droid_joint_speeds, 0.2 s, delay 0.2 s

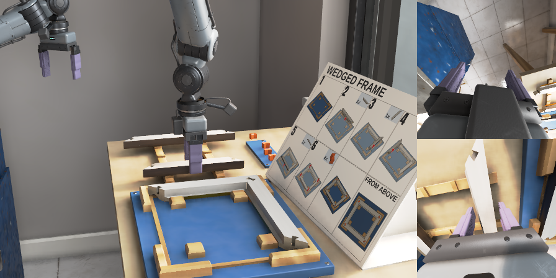R joints 63 96 -111 108 -42 -10 -26, 215 -544 818, 0 0 -100, -85 -53 0, 54. L joints 21 -11 -33 92 6 -115 29, 462 -28 940, 0 0 -100, 0 -100 0, 94. Torso joints 479. Base. Camera -916 -1002 1317, 88 33 -34, 34 -94 -1

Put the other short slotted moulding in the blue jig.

[0.00, 0.00, 0.00, 0.00, 0.00, 0.00, 0.00, 0.82, 0.00, 0.00, 0.00, 0.00, 0.00, 0.00, 0.00, 0.00, 0.000, 0.000, 0.000, 0.00]
